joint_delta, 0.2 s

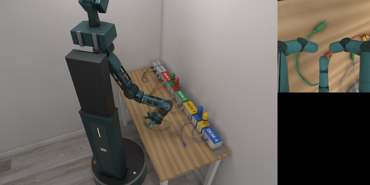R joints 93 23 63 -23 -112 -102, 73 -305 67, 34 46 -82, 94 -16 31, 24, tips 0 -20 136, 17 10 136, -17 10 136. Torso joints 759. Base. Camera -925 -587 1287, 70 26 -67, 32 -95 -4

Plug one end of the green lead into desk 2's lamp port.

R496504490488503496501t500500499i500500500m500500500 B500500500
